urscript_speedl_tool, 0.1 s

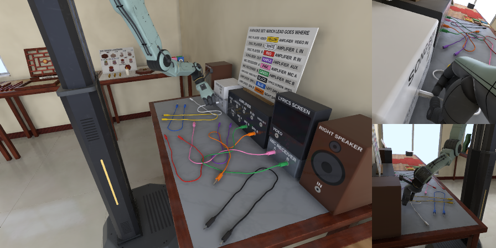R 151 487 1115, 34 93 12, 14 8 -99, 0, tips 21 45 128, 25 64 130, 8 54 76, -14 52 68. Base. Camera 1310, -3 49 87, 100 6 0

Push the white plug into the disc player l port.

speedl(in_tool([-0.014, 0.003, -0.004, 0.00, 0.00, 0.00]), a=5)
rq_move(254)
set_thumb([0.000, 0.000, 0.000])
set_index([0.000, 0.000, 0.000])
set_middle([0.000, 0.000, 0.000])
set_ring([0.000, 0.000, 0.000])
set_base([0.000, 0.000, 0.00])
